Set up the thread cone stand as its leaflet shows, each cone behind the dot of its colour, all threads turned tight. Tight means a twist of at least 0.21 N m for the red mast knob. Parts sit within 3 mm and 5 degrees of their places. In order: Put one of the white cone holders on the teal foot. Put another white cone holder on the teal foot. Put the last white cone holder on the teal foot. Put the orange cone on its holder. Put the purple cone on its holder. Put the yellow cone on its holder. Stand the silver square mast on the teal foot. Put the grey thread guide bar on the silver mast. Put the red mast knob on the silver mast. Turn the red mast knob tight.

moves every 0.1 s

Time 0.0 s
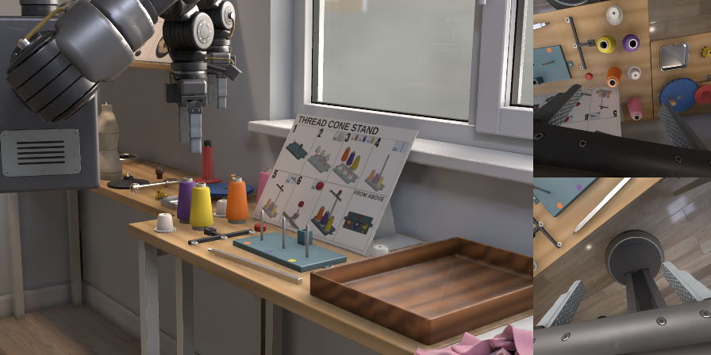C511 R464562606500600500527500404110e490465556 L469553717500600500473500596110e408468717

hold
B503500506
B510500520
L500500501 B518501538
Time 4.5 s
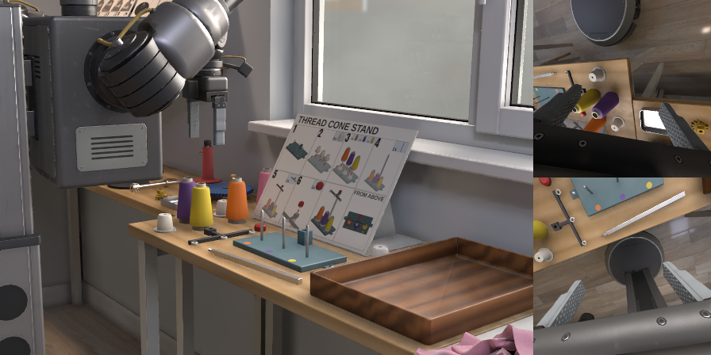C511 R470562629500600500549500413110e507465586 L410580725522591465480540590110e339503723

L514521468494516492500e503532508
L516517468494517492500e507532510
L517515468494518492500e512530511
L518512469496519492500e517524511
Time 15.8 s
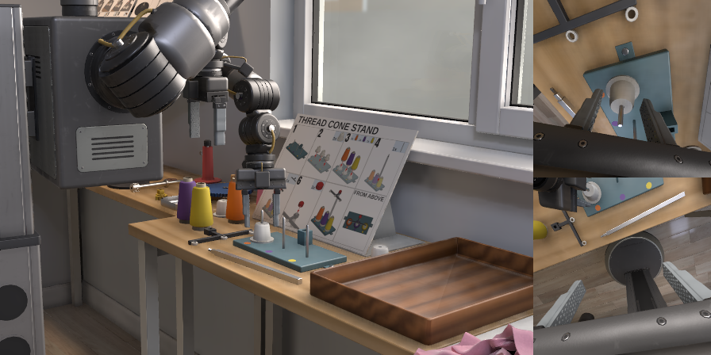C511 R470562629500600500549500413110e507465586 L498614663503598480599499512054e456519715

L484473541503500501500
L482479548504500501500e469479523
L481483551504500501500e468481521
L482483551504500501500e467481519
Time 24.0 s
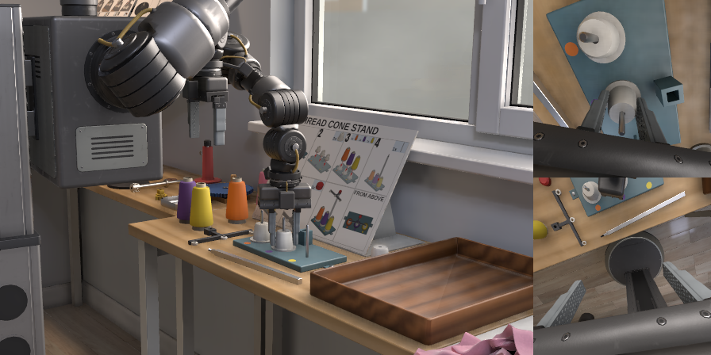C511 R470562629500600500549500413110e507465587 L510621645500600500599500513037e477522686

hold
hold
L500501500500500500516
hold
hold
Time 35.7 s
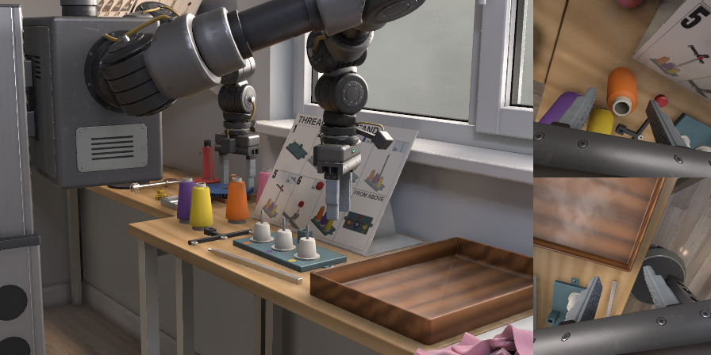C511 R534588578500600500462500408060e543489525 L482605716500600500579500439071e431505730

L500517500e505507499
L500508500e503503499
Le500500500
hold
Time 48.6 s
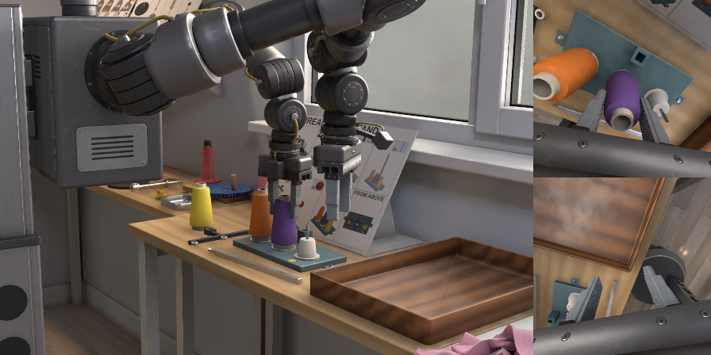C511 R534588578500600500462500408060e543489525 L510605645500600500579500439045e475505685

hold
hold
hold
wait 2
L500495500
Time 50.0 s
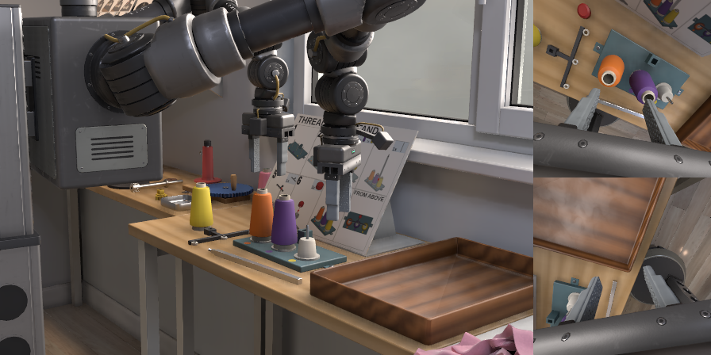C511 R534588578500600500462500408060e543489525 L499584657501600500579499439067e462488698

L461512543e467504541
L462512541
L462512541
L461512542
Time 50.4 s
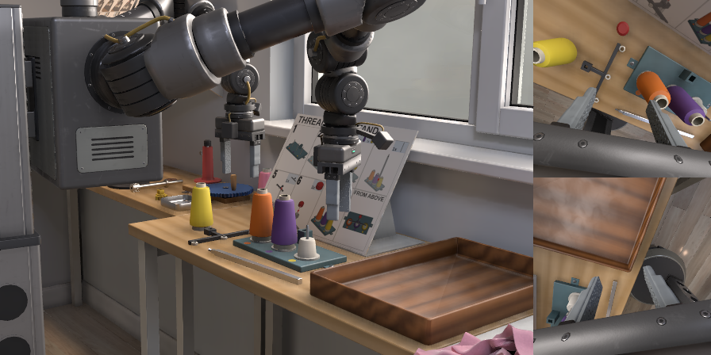C511 R534588578500600500462500408060e543489525 L484589674501600500579499439072e447491715

L461513542
L461513543e455509532
L463512541e454509528
L468509534e459509522
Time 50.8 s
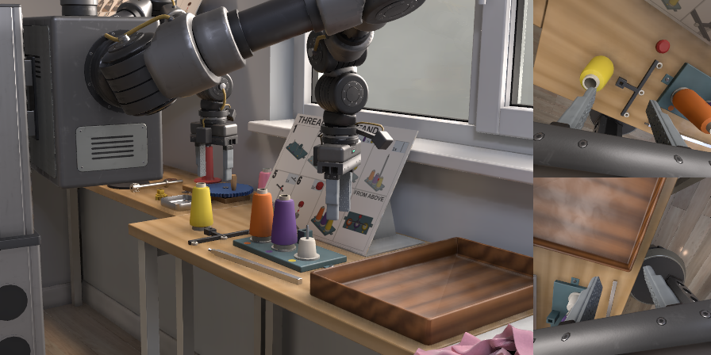C511 R534588578500600500462500408060e543489525 L468594692501600500579499439072e429495729

L477507524e469507515
L487504514
hold
L499500501
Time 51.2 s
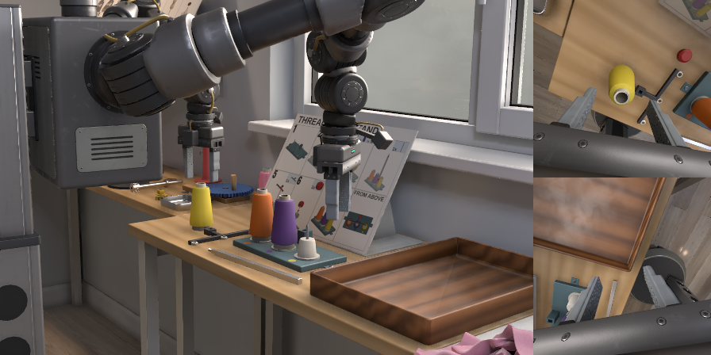C511 R533588578500600500462500408060e543489525 L461596699501600500579499438072e420497733

hold
hold
L500507500
L500516499e505518503
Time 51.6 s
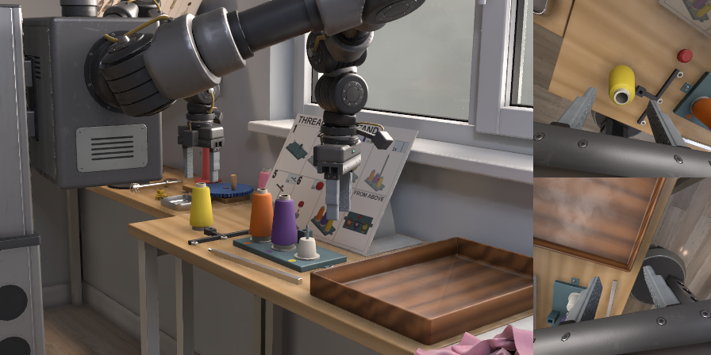C511 R533588578500600500462500408060e543489525 L461597699500600500579500439072e420498733

L500524499e505527505
L500527500
L499524501
L499517500500500500500
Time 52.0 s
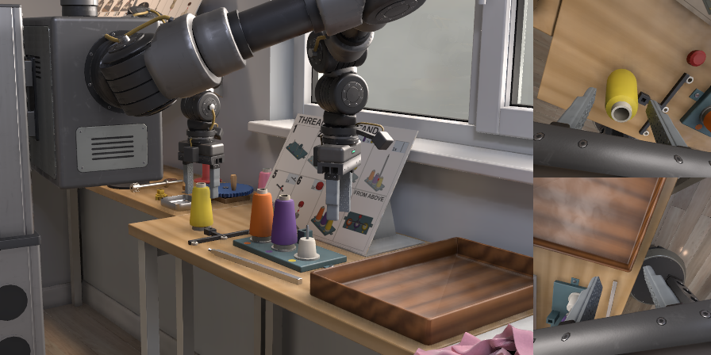C511 R534588578500600500462500408060e543489525 L461607699500600500579500439072e422508734

L500508499
hold
hold
L500500500500500500460
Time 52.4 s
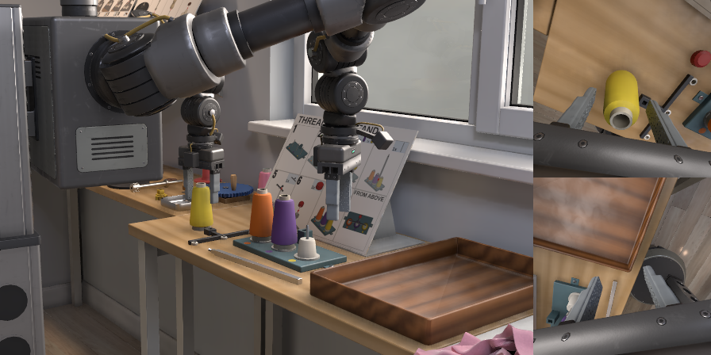C511 R534588578500600500462500408060e543489525 L461609698500600500579500439072e423509734

L500500500500500500460
L500500500500500500460
L500500500500500500460
L500500500500500500460
L499500500500500500490
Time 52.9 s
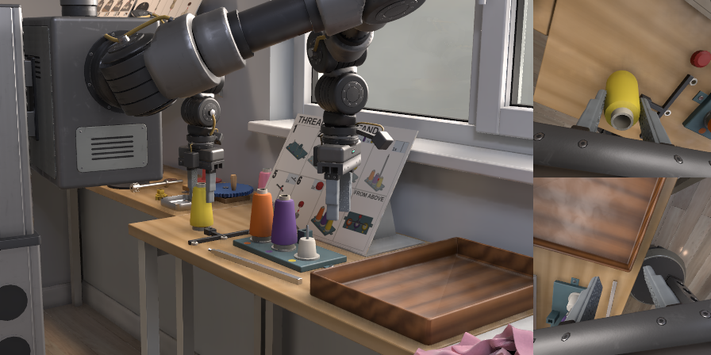C511 R534588578500600500462500408060e543489525 L461609698500600500579500439045e423509734

L499498500500500500490
L500491500500500500490
L501481499
L503466497
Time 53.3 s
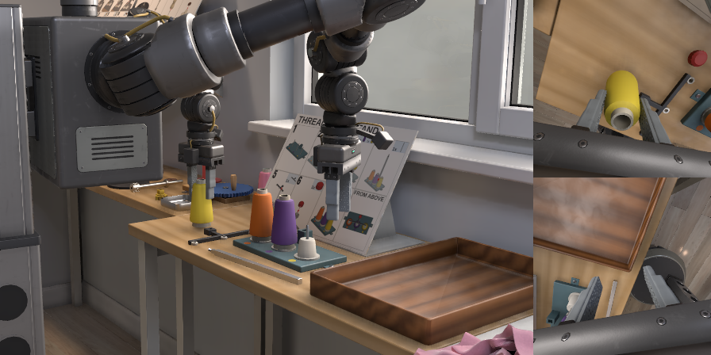C511 R534588578500600500462500408060e543489525 L461606698500600500579500439045e422507734

L506453493
L513449485e506462488
L519452477e516462482
L527460470e527468477
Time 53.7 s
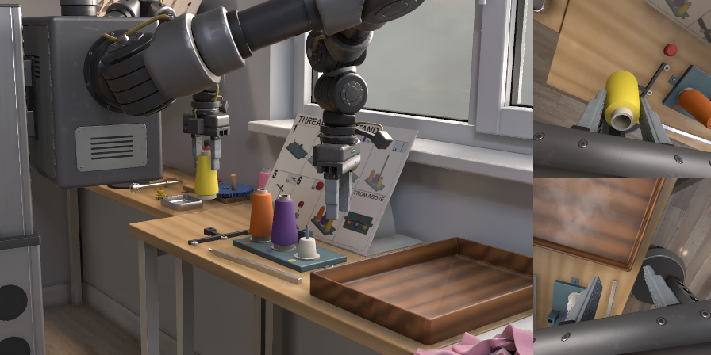C511 R533588578500600500462500408060e543489525 L466586693500600500579500439045e424493730

L532469465e534475474
L536478460e541481470
L537485458e542486467
L537488457e541490465
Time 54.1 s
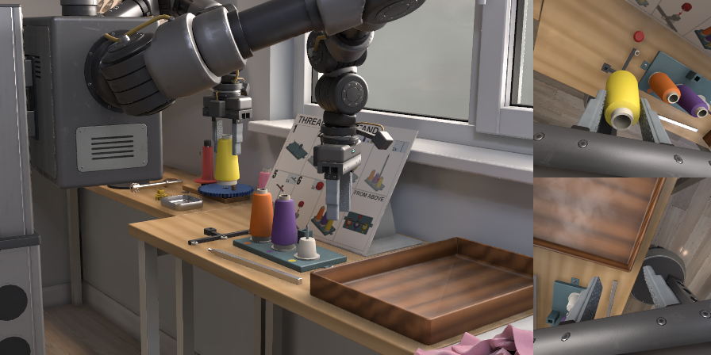C511 R534588578500600500462500408060e543489525 L480576677500600500579500439045e440484718

L538488457e539491463
L538488456e537492461
L538489456e535493459
L537489457e532495458
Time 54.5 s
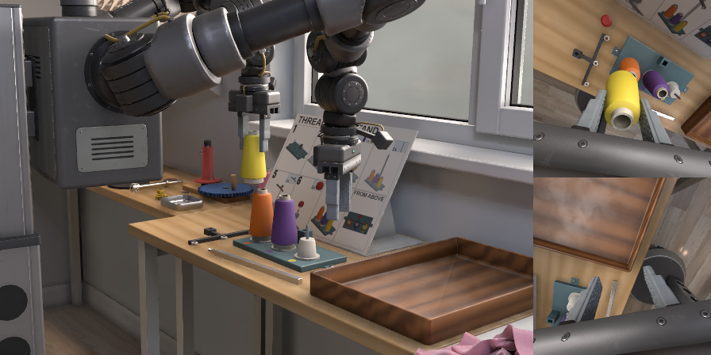C511 R534588578500600500462500408060e543489525 L495572659499600500579500439045e455481701

L537489458e529496456
L537490457e527497454
L538493457e526500452
L535503460e525507454
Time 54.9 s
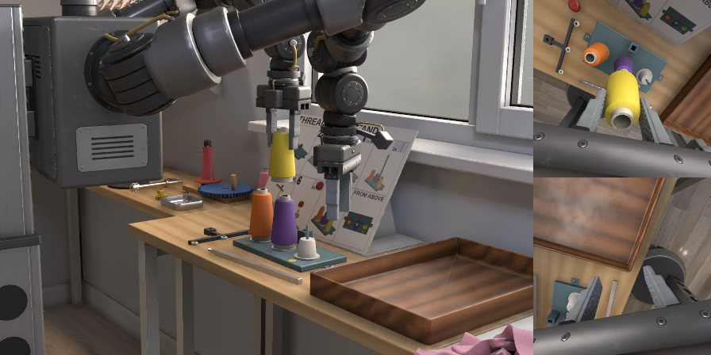C511 R534588578500600500462500408060e543489525 L511568642499600500579500439045e467480682

L532515464
L524531473
L516541482
L508538492
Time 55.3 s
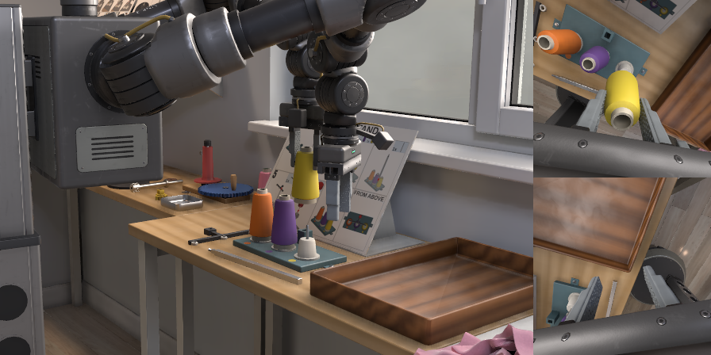C511 R534588577500600500462500408060e543489525 L522579629499600500579501439045e477489668

L503527498
L500514500
hold
hold
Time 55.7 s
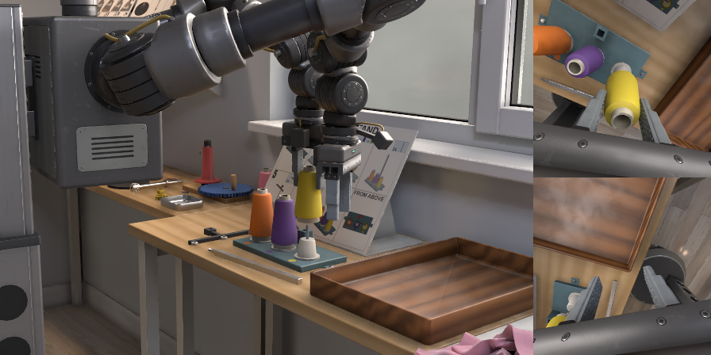C511 R534588578500600500462500408060e543489525 L523586629500600500579500439045e479494667

hold
hold
L499506501
L499513501
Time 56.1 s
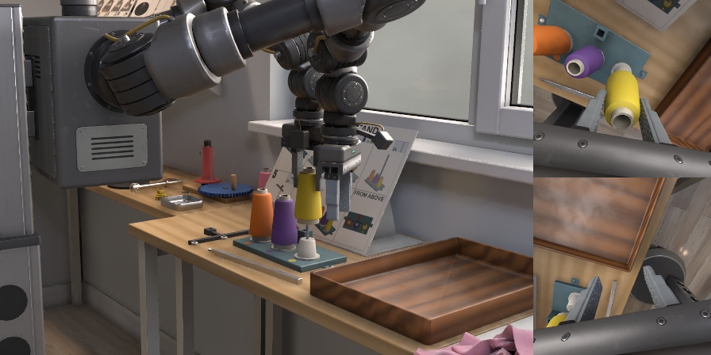C511 R534588578500600500462500408060e543489525 L522588629500600500579500439045e479495667

L499524501
L500531501
L500534500
L500530500
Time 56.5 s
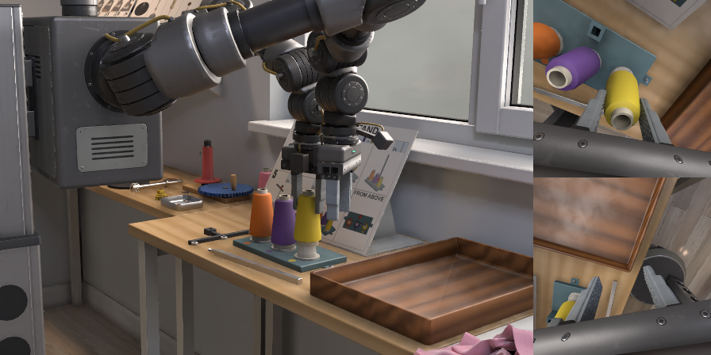C511 R534588578500600500462500408060e543489525 L523600629500600500579500438045e481503667

L499521500
L499513500e501505499
Le500501500
L500501500
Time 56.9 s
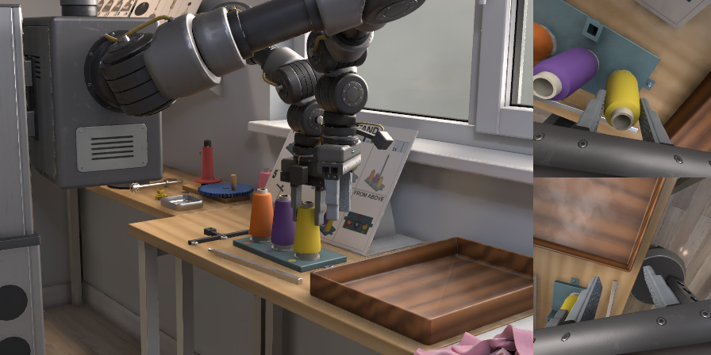C511 R533588578500600500462500408060e543489525 L522605629500600500579500439045e482507667

hold
hold
L500501500500500500517
hold
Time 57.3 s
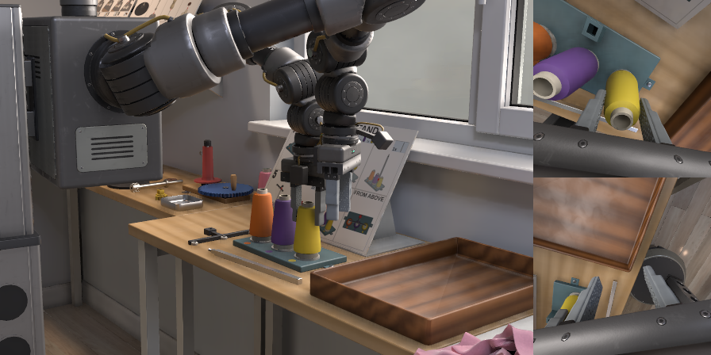C511 R534588578500600500462500408060e543489525 L522605629500600500579500439053e482507667

hold
hold
L499495500
L499488500
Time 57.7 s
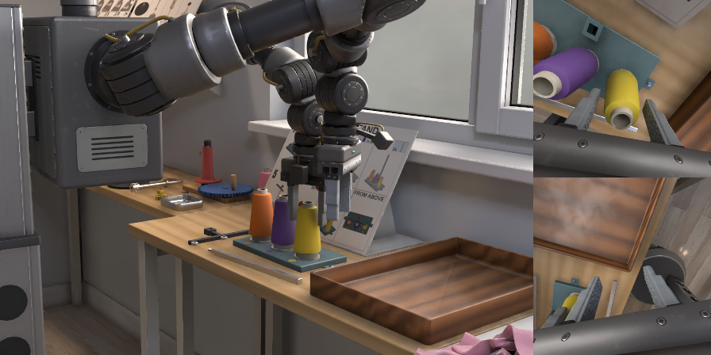C511 R534588578500600500462500408060e543489525 L522604629500600500579500439062e482507667

R497501503500501500471 L498475502
R492503509499503499500 L495462505
R483506518498505497500 L486459512
R474510528497508494500 L472467523e482471532
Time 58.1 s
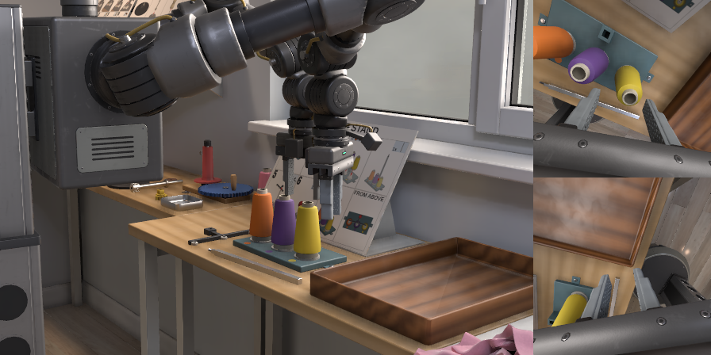C511 R529590582503600498457500410031e543489532 L518590632500600500579500439062e479497671

R467513536497510493500 L462479532e478478542
R465514540497511493500 L457488535e475484546
R464515540497511493500 L455493536e473489546
R465514539497511492500 L456494535e472490543
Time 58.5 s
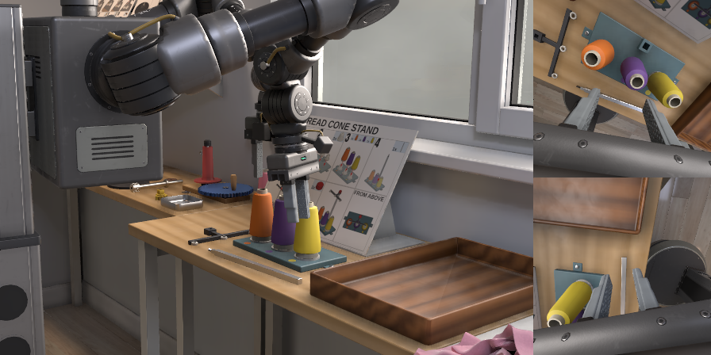C511 R515596599513599492443501418031e539490563 L501585646501600500579499439062e469490689

R464514539498511492500 L456497534
R463514539498511492500 L457501534
R464515539498511492500 L465507528
R466514538499510491500 L479512517
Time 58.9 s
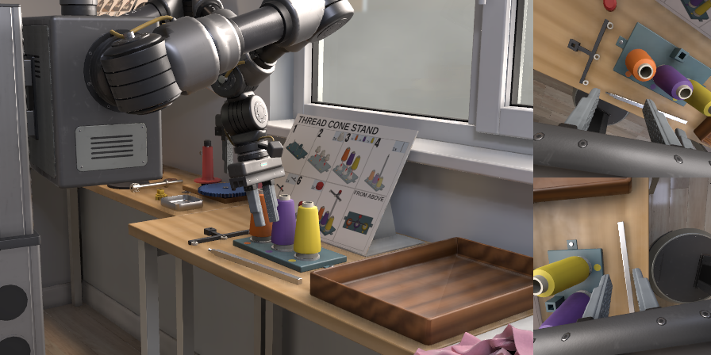C511 R500602615523596486431506428031e524496592 L485586659501600500579499439062e457489705

R471512532500508492500 L491512507
R480508521500506495500e468508530 L497507501
R489505512500504497500
R495502505
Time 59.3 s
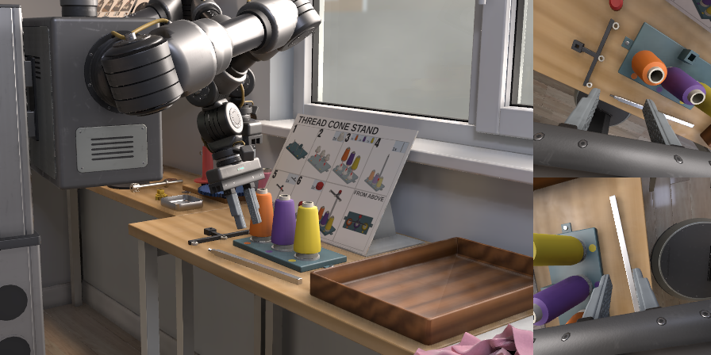C511 R492605623528594483426510433031e510500607 L484588660500600500579500439062e456492707

hold
hold
hold
R501506500 L503500504500502500500
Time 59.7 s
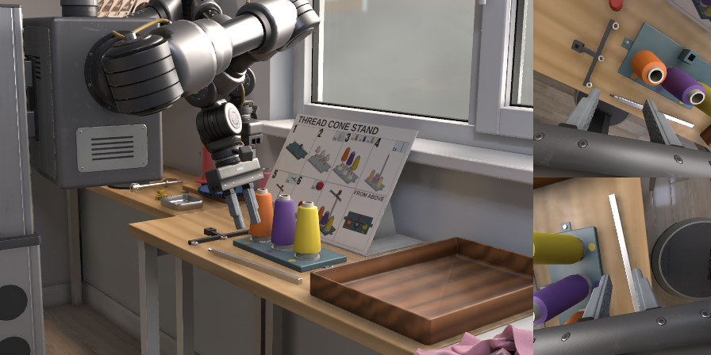C511 R492605623528594484426511433031e509500607 L484588660500600500579500438062e456491707

R500514500 L507500511500504500500
R500527501 L514500521500508500500
R500536501500499500500 L519500529500511500500e491499509
R500535500 L522500533500513500500e492499508
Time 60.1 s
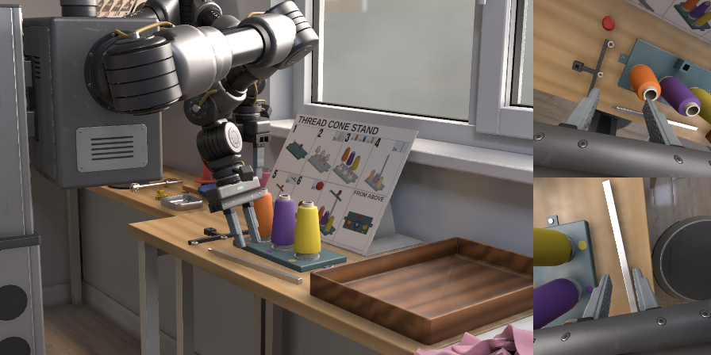C511 R492617624528594484427510433031e509509609 L490588669500600500570500429062e454492710

R499528500e502528503 L522500533500513500500e493500507
R499519500e504525499 L517500524500510500500e496501505
R500514499e505520498 L511500515500507500500e498500502
R500507499e502511499 L505499507
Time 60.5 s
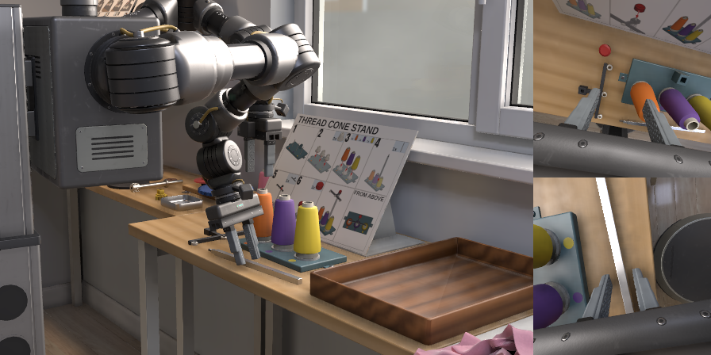C511 R492625623528595484427510433031e510519610 L497588678499600499560500420062e452492712

hold
hold
R500500500500500500469
hold
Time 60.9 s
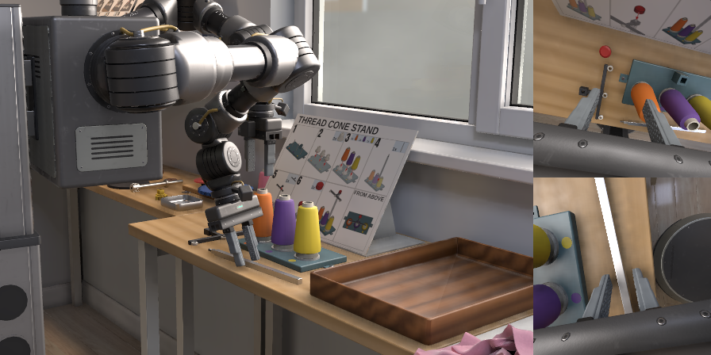C511 R492625623528595484427511433031e510520610 L496588678500600499560500420062e452492712

hold
hold
L500500500
hold
R500498500
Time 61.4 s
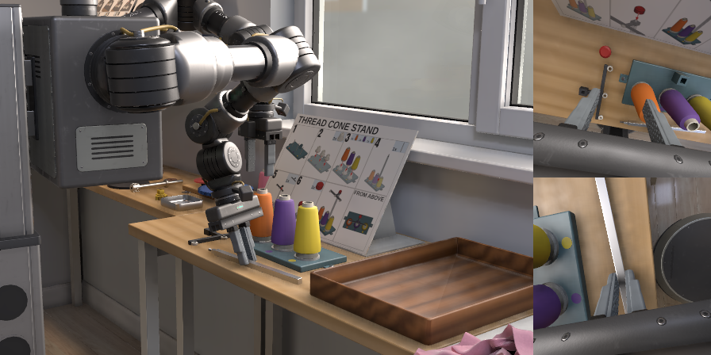C511 R492625623528595484427510433011e510520610 L497588678500600499560500420062e452492712

R500492500501500501500
R500483500502500502500
R499470502506500506500
R498460503511500510500
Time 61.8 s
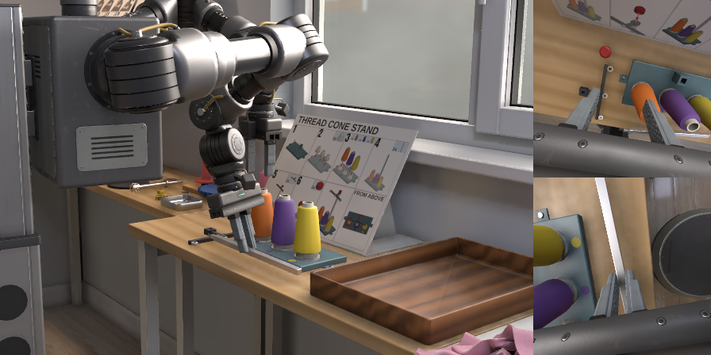C511 R492616624523597490426510433011e514515607 L496588679500600499560500420062e452492712

R499453504514500512500
R499451505514500513500
R500450506514500513500
R501450507514500513500
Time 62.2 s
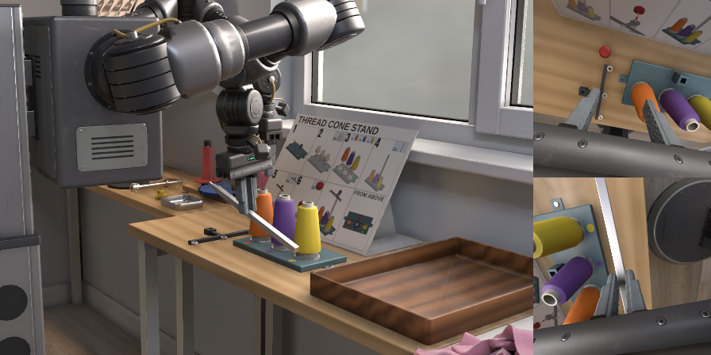C511 R492596626505599510425511435011e528500588 L497588678500600499560500420062e452492712

R503450508514500513500e527477445
R505450509514500513500e523481445
R507450510514500513500e521486444
R510450512514500514500
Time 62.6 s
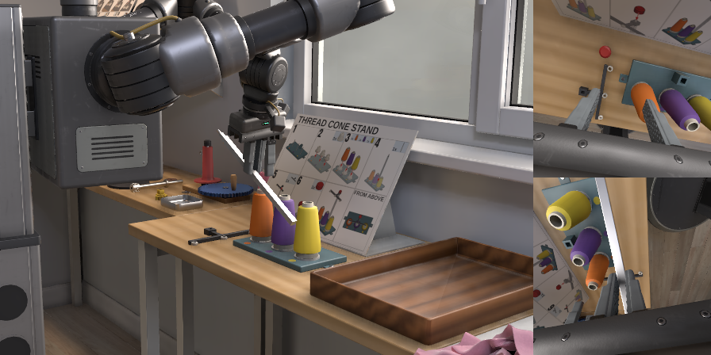C511 R494575630487595530423509437011e538492566 L497588678500600499560500420062e452492712

R514452514514500514500
R517456516514500513500
R522460519514500513500
R527464523515500513500
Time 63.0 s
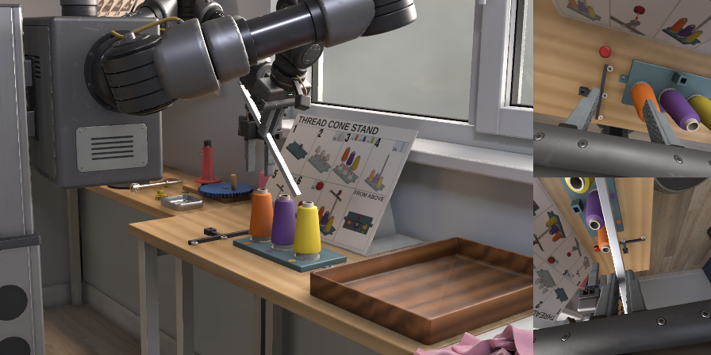C511 R502557637470583547421506439011e544494547 L497588678500600499560500420062e452492712

R532472526515500513500
R535482527514500513500
R535499527514500513500e508533492
R533514525514500513500
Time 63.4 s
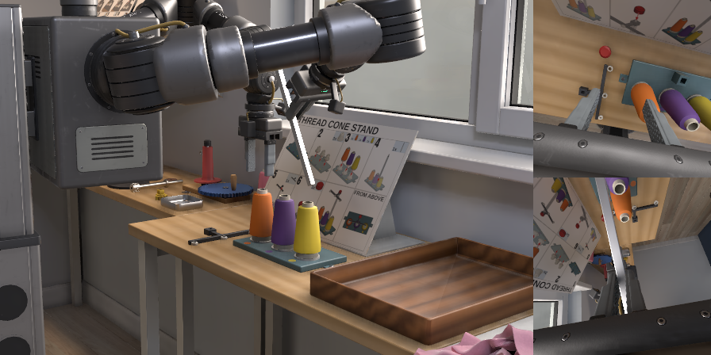C511 R516552648455564562421504439011e548505541 L497588678500600499560500420062e452492712

R525529519514500513500
R516538513514500513500
R508544508514500513500
R503542504513500512500
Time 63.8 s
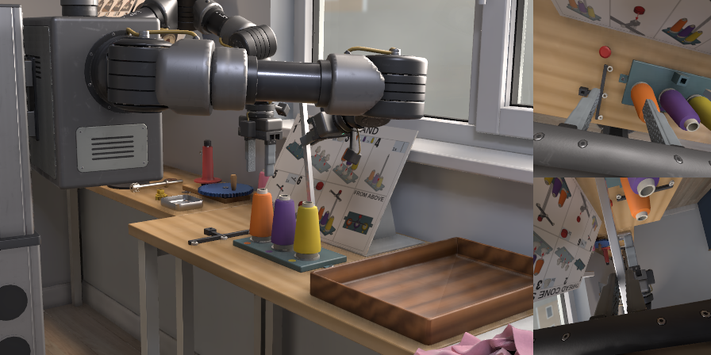C511 R522568654445542572421501439011e549527539 L497588678500600499560500420062e452492712

R500531502510500509500
R499519501506500505500
R498509501503500503500
R499504500
